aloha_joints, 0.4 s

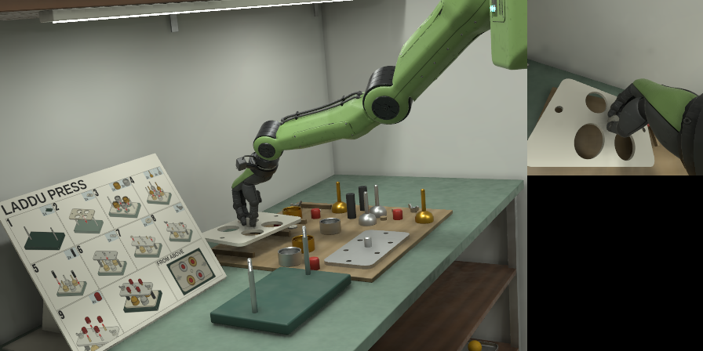R joints 33 30 39 -47 42, 575 -537 70, 0 -1 -100, 60 -80 1, 8, tips 15 33 124, 23 56 125, 7 57 125, -10 41 59. Torso joints 898. Base. Camera 406 1108 521, 7 -98 -21, -99 -6 -10
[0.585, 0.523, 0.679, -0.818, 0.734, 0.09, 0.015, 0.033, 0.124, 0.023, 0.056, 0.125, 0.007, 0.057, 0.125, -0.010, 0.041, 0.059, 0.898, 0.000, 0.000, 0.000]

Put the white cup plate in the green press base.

[0.536, 0.571, 1.008, -1.157, 0.847, 0.00, 0.016, 0.048, 0.119, 0.023, 0.049, 0.123, 0.005, 0.049, 0.122, -0.010, 0.043, 0.056, 0.898, 0.000, 0.000, 0.000]
